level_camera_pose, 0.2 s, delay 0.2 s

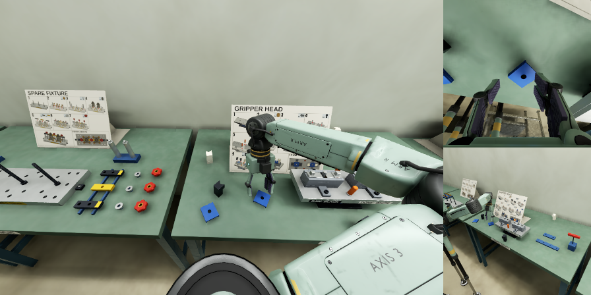R 141 481 315, 8 95 -30, 96 0 26, 66. Base. Head 1 41. Camera 538, 0 65 76, 100 0 0
R535620329508595470596500526066 B500500500 E500500

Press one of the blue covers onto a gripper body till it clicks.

R536622328500598479600500501066
